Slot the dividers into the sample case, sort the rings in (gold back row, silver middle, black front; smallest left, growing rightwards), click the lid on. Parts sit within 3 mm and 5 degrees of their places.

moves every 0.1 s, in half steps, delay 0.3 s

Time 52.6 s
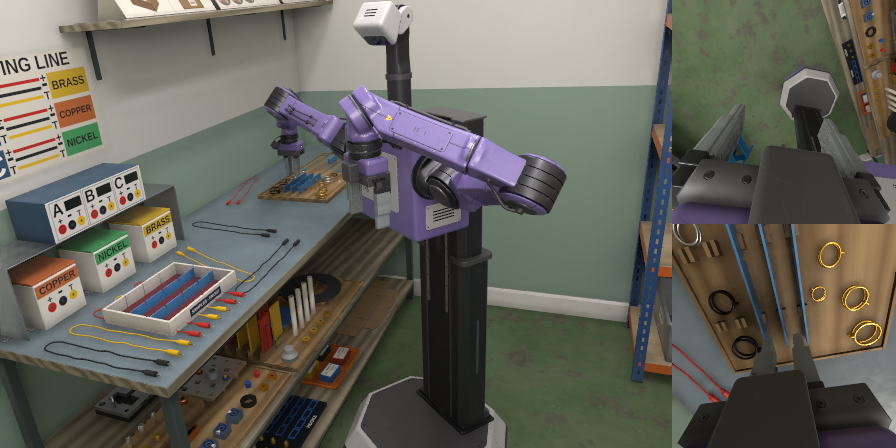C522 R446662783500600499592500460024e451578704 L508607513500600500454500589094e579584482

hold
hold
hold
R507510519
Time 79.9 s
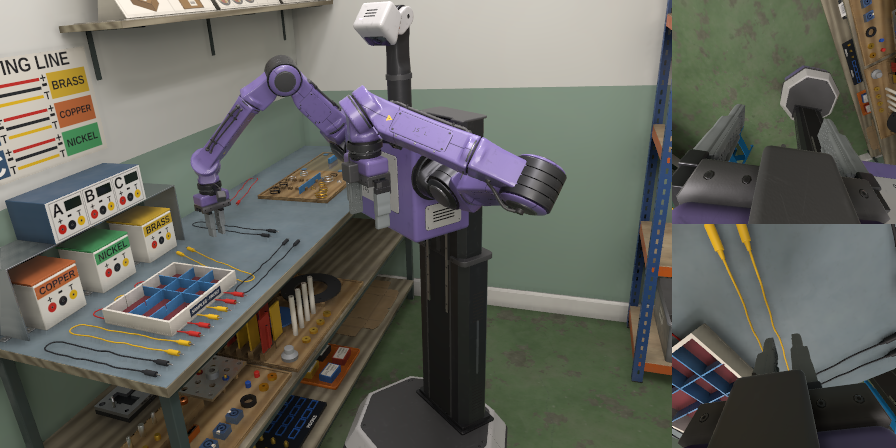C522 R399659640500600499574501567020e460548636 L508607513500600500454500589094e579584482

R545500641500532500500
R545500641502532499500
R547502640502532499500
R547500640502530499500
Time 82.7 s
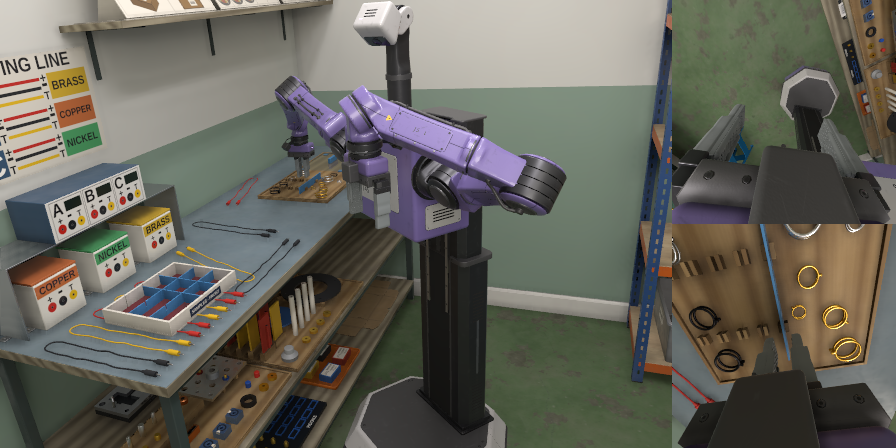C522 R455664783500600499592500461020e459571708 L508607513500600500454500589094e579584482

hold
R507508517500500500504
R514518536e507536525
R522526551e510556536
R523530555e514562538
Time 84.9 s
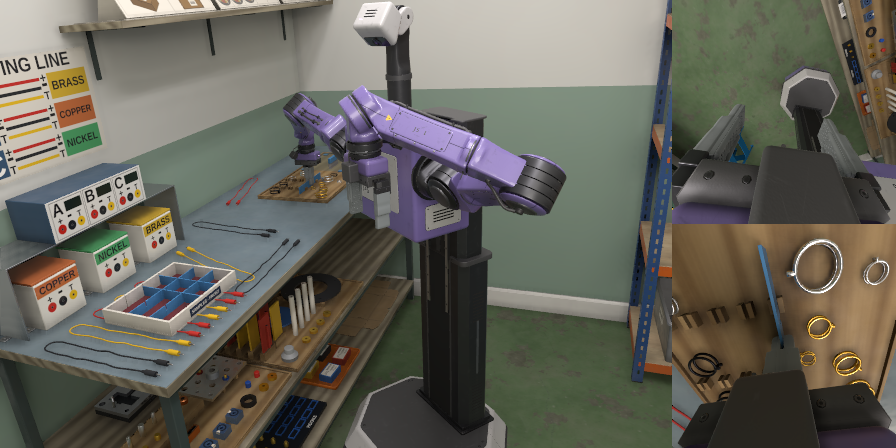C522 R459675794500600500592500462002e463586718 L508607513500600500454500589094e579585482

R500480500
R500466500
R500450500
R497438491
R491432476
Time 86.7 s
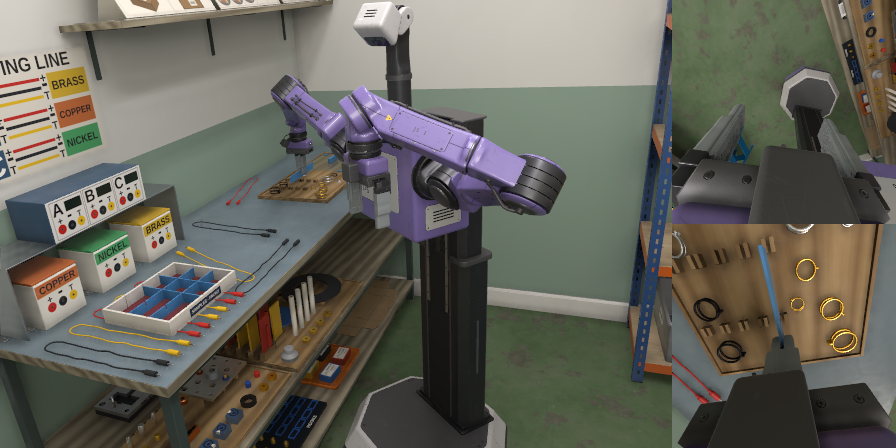C522 R454659780500600500592500462002e456570704 L508607513500600500454500589094e579584482

R495498496 B513501543
L497502495 B514501546
B512500537
R502500501 B506500519
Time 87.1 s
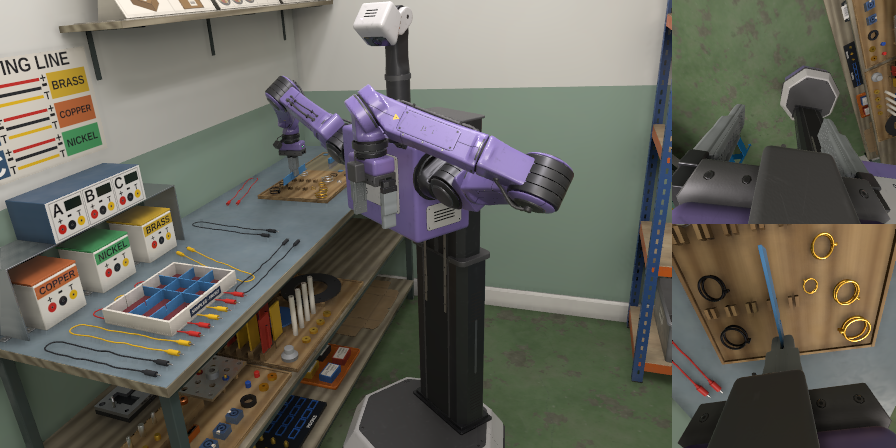C522 R447660777499600499594500465002e452569700 L510607512500600500451500587094e582584482

R505502506
R506504508
hold
L497502497
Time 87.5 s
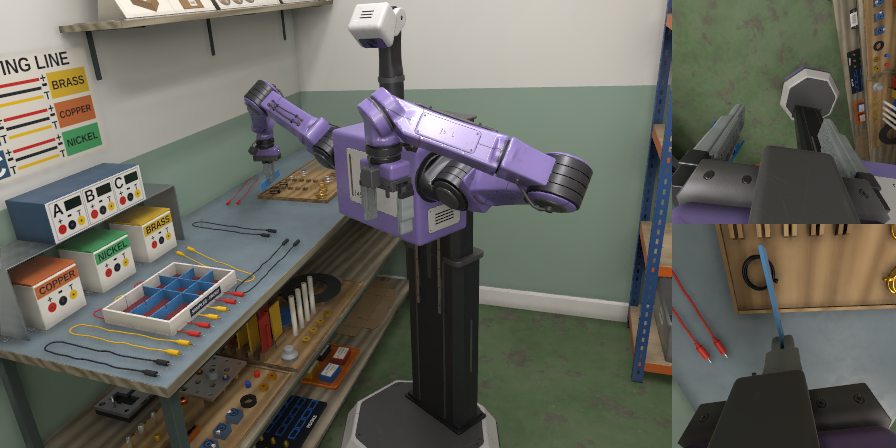C522 R424659761500600500597500475002e438569687 L517608505500600500441500581094e592585485

hold
hold
hold
R494500473500494500500
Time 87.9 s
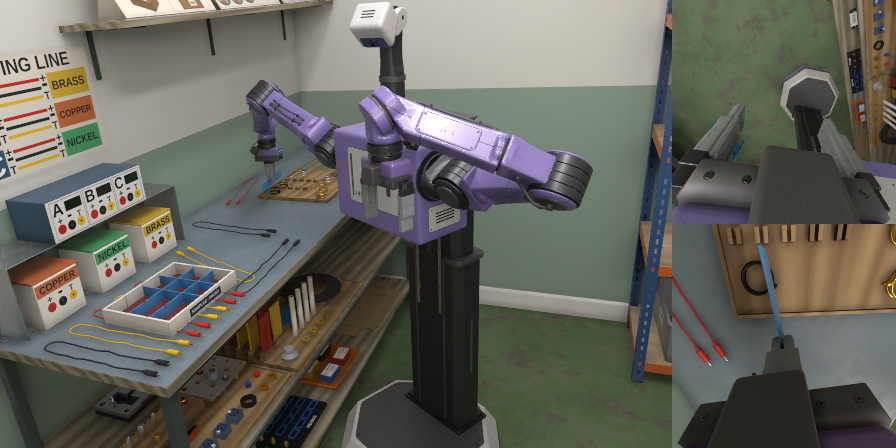C522 R425660763500600500597500475002e439570688 L517607506500600500442500581094e592585485

R483500440500488500500
R473498402500480500500
R468496379500476500500
R465498366500474500500
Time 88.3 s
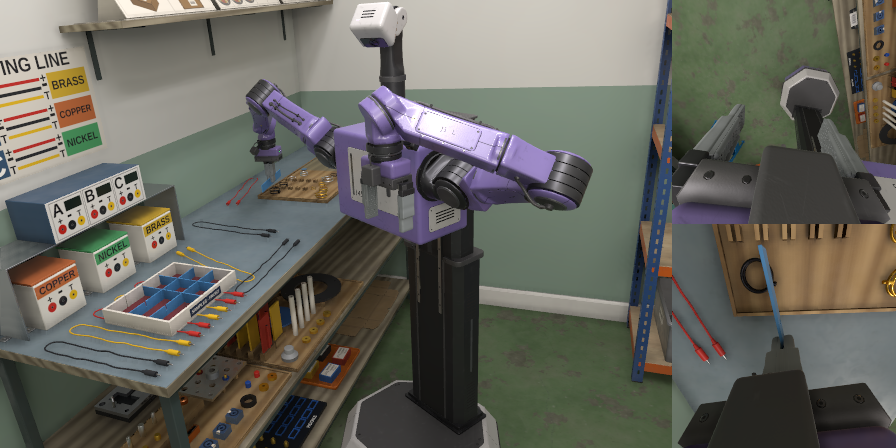C522 R425660761500600500597500476002e439569687 L517607506500600500442500581094e591585485

R463500359498472499500
R462500357498472499500
R461500354498470499500e500464396
R461500354498472499500
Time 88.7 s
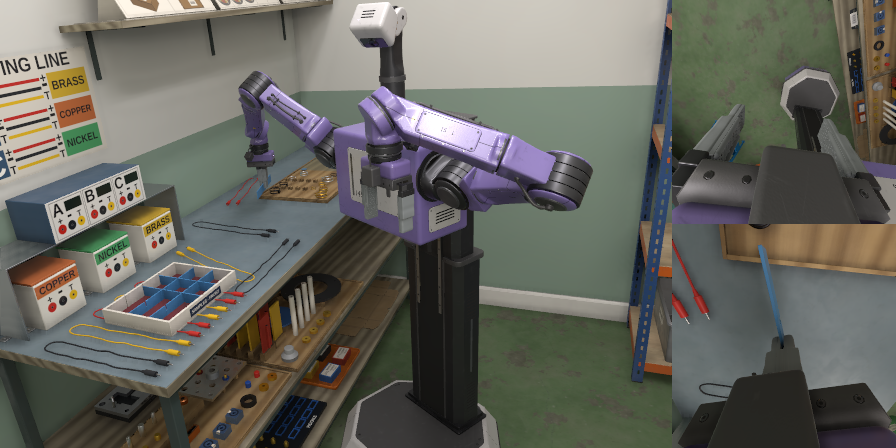C522 R420659742499600501599501489002e437561674 L517607506500600500442500581094e591584485

R461500354498472499500
R463500355498472499500
R462500357498470499500
R463500355498470499500
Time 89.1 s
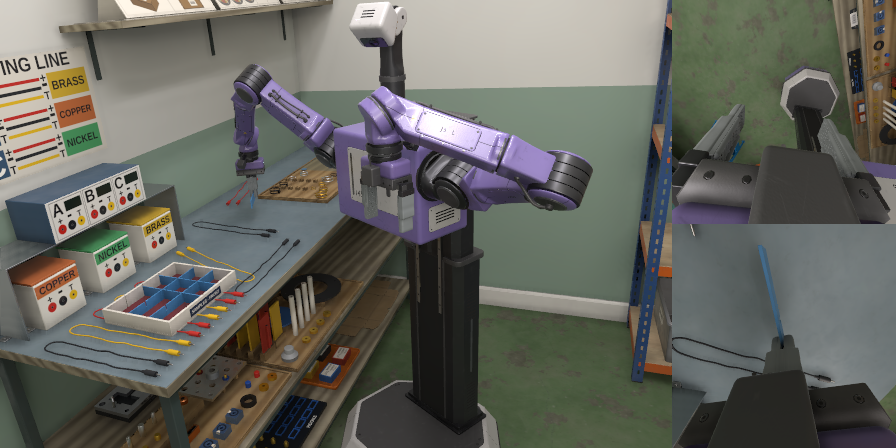C522 R413659718499600500600501505002e437555657 L517607506500600500442500581094e591584485

R461500354498470499500e528490408
R461500354498472499500
R461500354498472499500
R460500356498472499500
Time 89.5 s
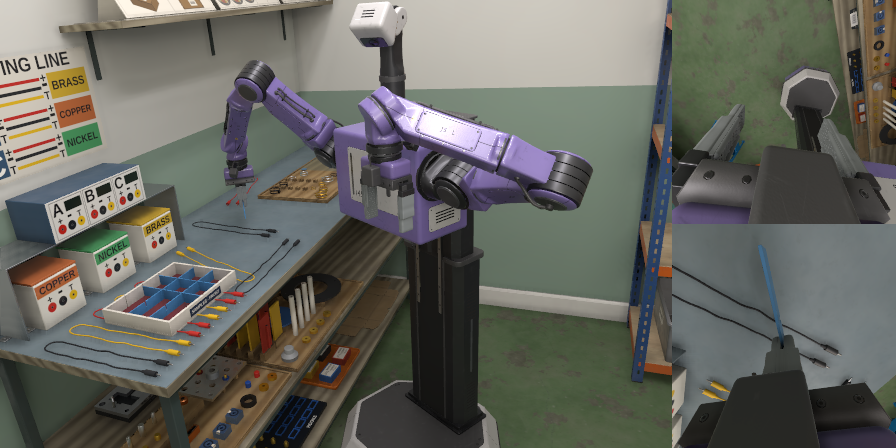C522 R408659698500600500598500520002e440551642 L517607506500600500442500581094e591584485

R460498356500470500500
R460498356500470500500e534508429
R461498354498470499500e534512431
R461500354498472499500
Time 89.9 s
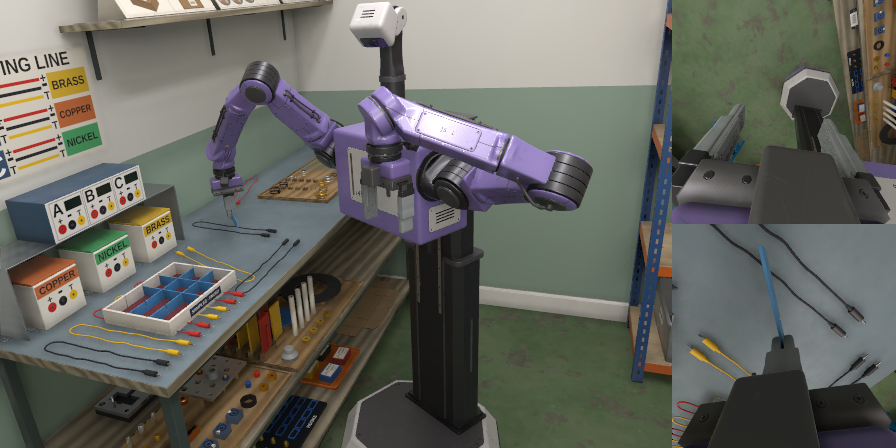C522 R401660671500600500593500537002e445550627 L517607506500600500442500581094e591584485

R459500354498472501500
R461500354498472501500
R461500354498472501500e516510469
R461498354498470499500e507506485
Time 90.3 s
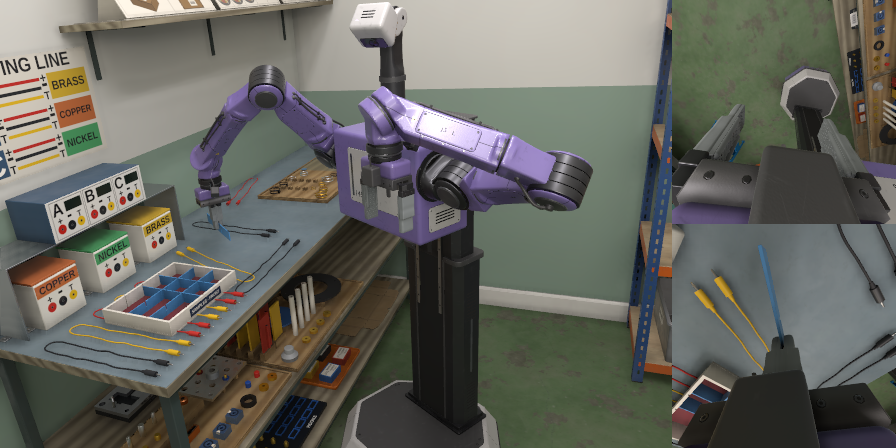C522 R395659648500600501585499552002e451552616 L517607505500600500442500581094e591585485

R459498354498470499500e499508491
R459498354498470499500e492512493
R459498354498472501500e486520490
R460498356498472501500e482530482
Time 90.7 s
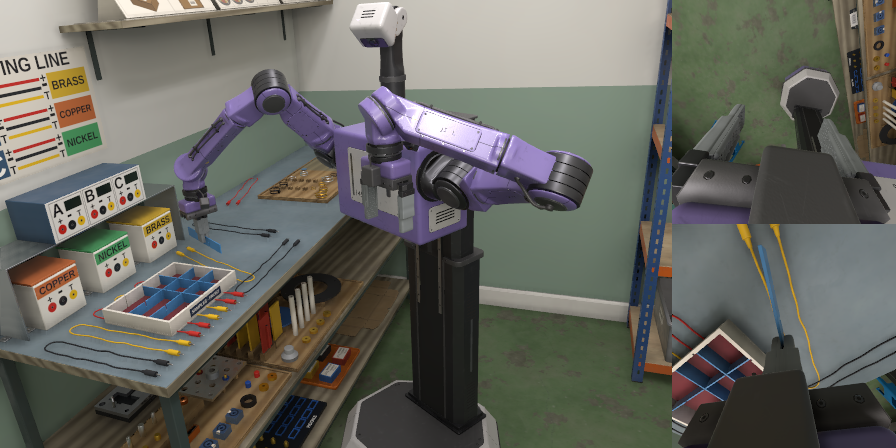C522 R389660625500600500576499565002e454554609 L517607506500600500442500581094e591584485

R460500356499472502500e480538477
R462500357500472500500e470544482
R460502356499472502500
R462504363498472501500
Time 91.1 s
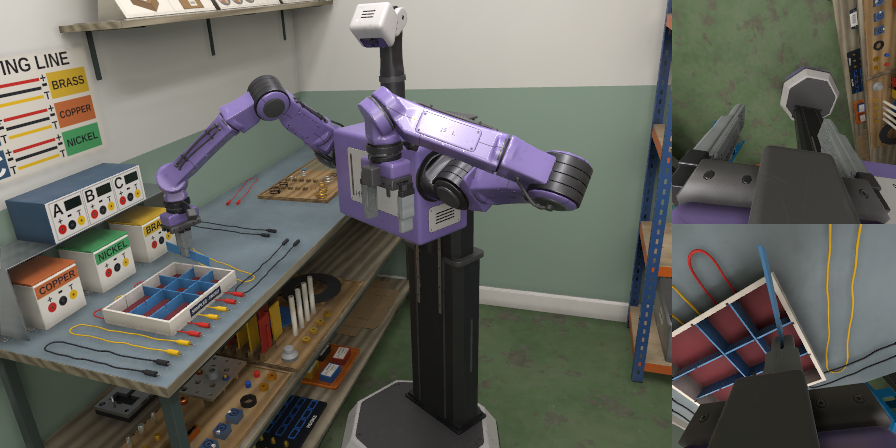C522 R383659601500600500564500577002e452557607 L517607506500600500442500581094e591585485

R464508370498474501500
R468512384498476499500
R472518400498480501500
R479526425498486501500
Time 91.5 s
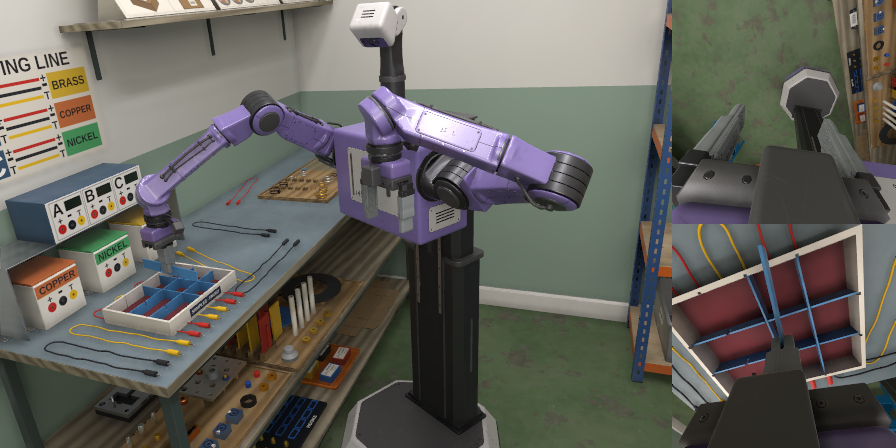C522 R377660578500600501551499586002e448565604 L517607506500600500442500581094e591585485

R487532448499492502500
R492524472
R495514488500498500500
hold
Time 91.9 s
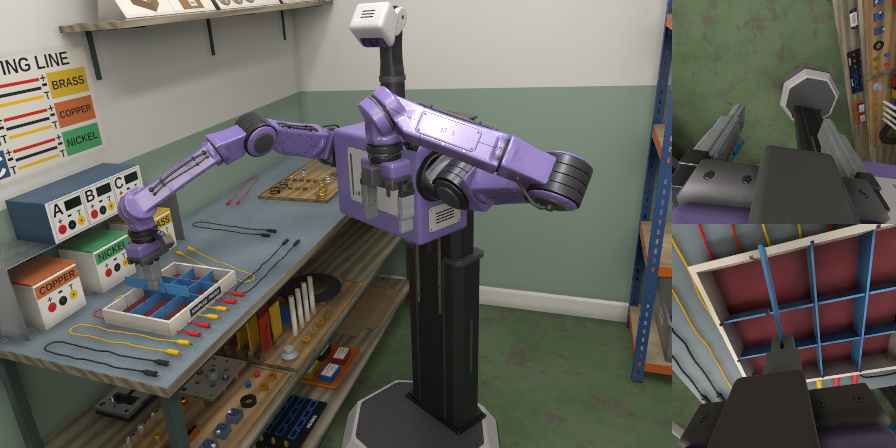C522 R373662563500600500542500591002e442578601 L517607505500600500442500581094e591585485

hold
R500500500
hold
R500500500498500499500
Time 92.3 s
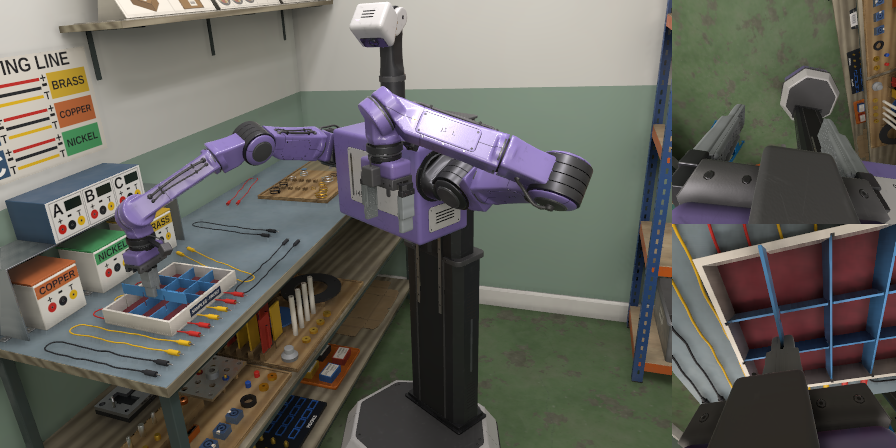C522 R372665560500600500541500591002e440584600 L517607506500600500442500581094e591584485

R498502499497500495500
R498506499
R500510500497500495500
R500512500
R498512501
R498510501
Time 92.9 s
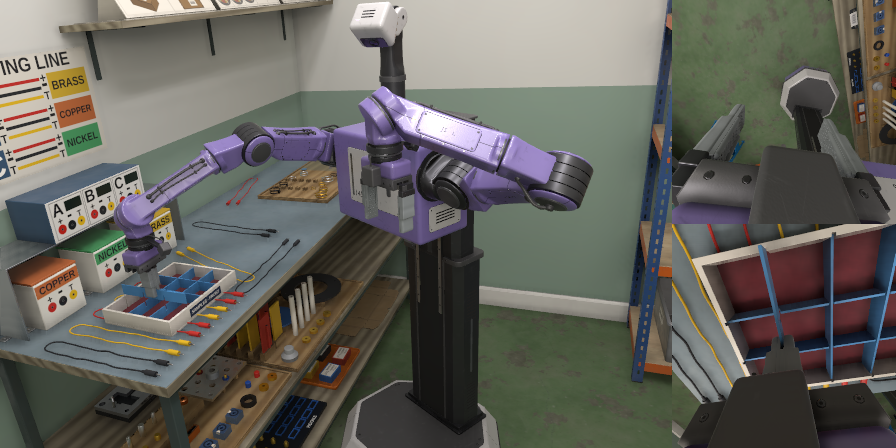C522 R372666559502600499541500591002e439585601 L517607506500600500442500581094e591584485

R498508501501500502500
R498506501501500504500
hold
R499502502501500502500
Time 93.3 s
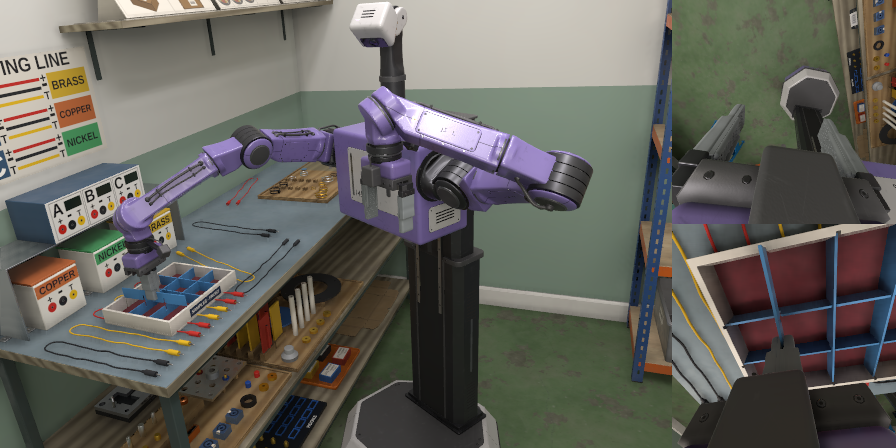C522 R371668559503600498541500591002e438586601 L517607506500600500442500581094e591584485

hold
hold
R500510500501500502500
R500522500
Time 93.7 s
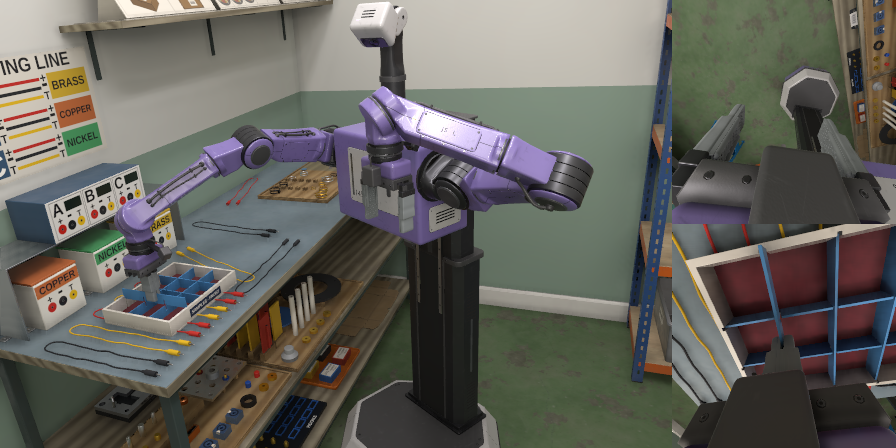C522 R371669559501600499540501591002e438586601 L517607505500600500442500581094e591584485

R500532500501500502500
R500536500
R500534500
R500526500
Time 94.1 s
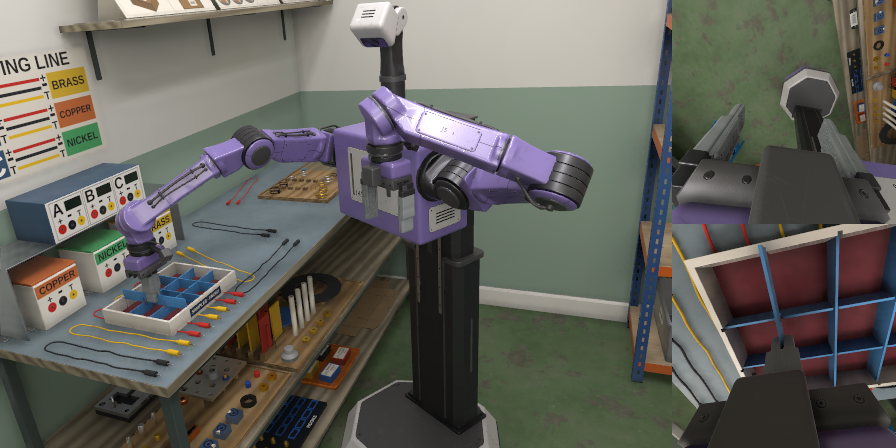C522 R371670560501600500541500591002e439587600 L517607506500600500442500581094e591584485

R500516500
hold
hold
hold
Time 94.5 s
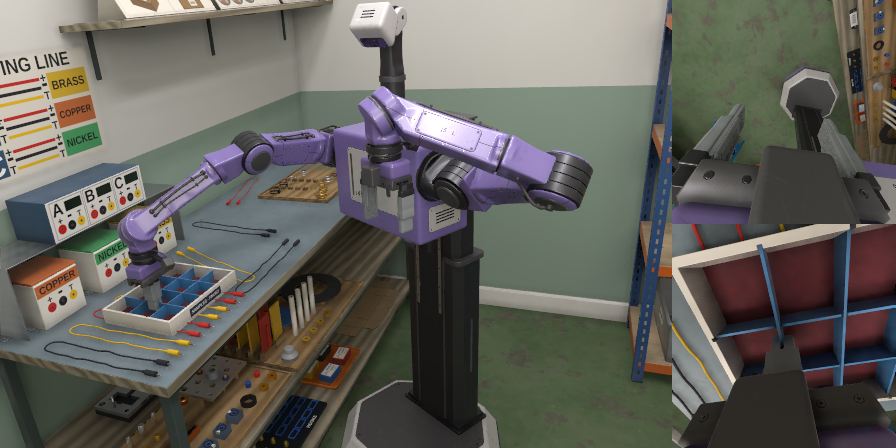C522 R371675559500600500541500591002e438590600 L517607506500600500442500581094e591584485

R500504500500500500518
hold
hold
hold
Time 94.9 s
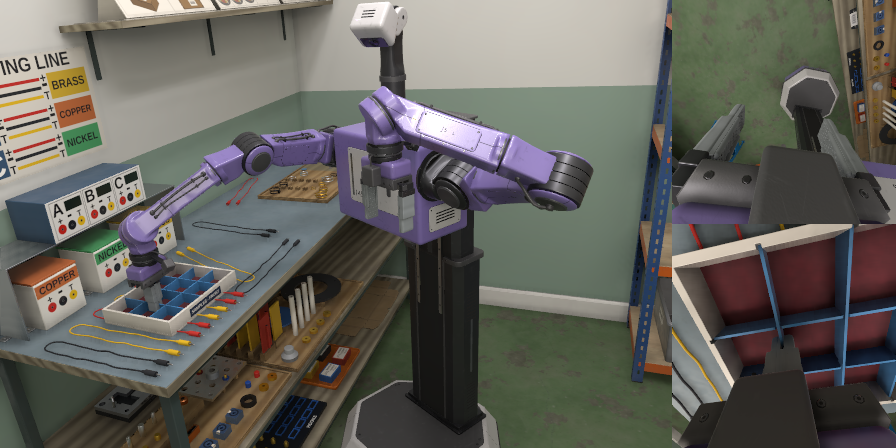C522 R371676559500600500541500591007e438590600 L517607506500600500442500581094e591584485

R500496500
R500488500
R500478500
R500464500
R503454505
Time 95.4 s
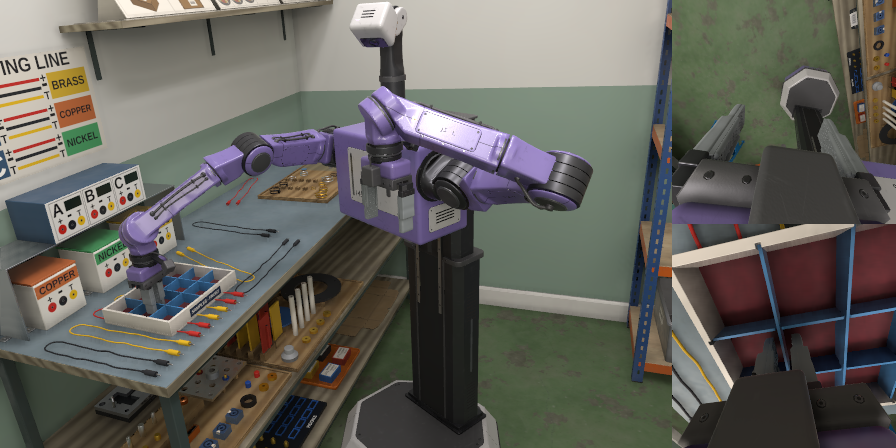C522 R371676559500600500541500591020e438590600 L517607506500600500442500581094e591584485

R506440521500502500500
R511430545500504500500
R517436581500506500500
R524450612500506500500e537398524
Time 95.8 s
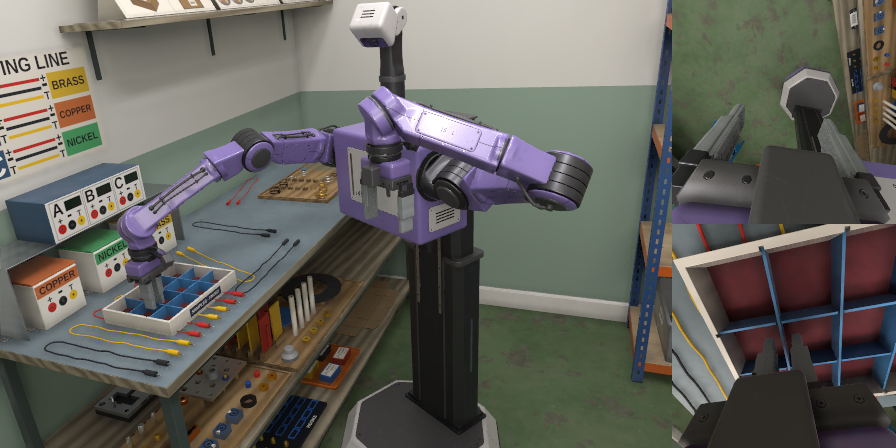C522 R371673559500600500541500591020e439587600 L517607506500600500442500581094e591584485

R530470635501506498500e537406530
R534482644501506498500
R535492646502508499500
R534496648502508499500
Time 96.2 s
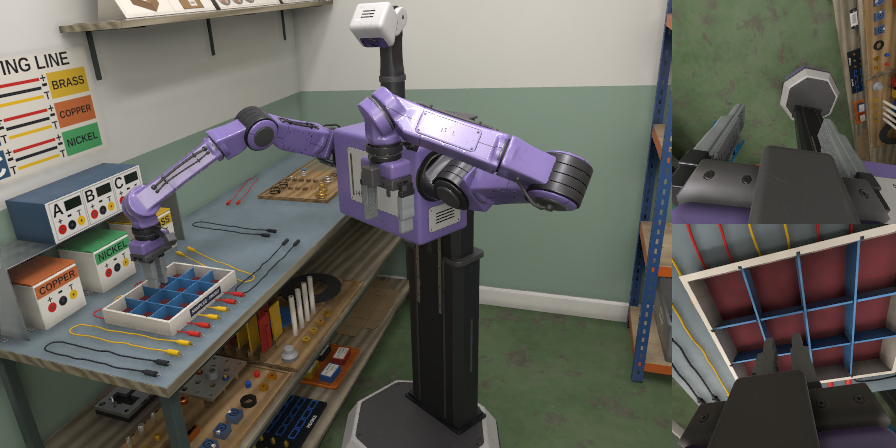C522 R373662570499600499543501590020e443572603 L517607505500600500442500581094e591584485

R534500648502508499500
R534500648501506498500
R535500646501506498500
R535500646500506500500
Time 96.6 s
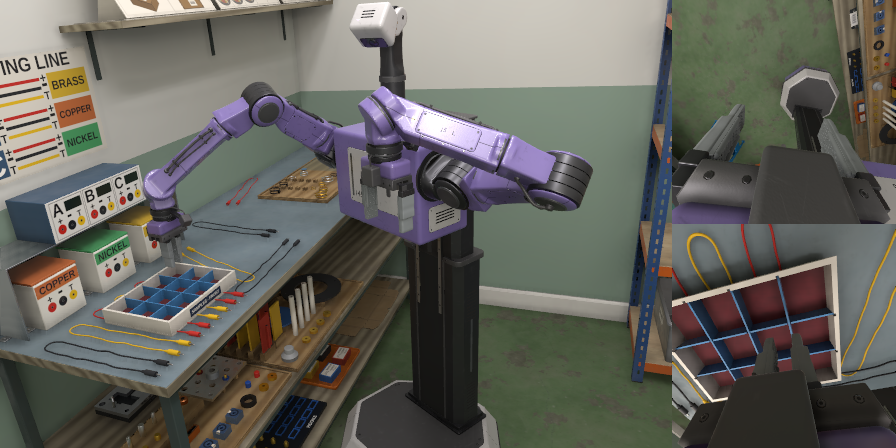C522 R378659593499600500546501589020e448560609 L517607506500600500442500581094e591584485

R533500646500508500500
R533500646502508501500
R533502646502508499500
R533502646502506499500e497480560
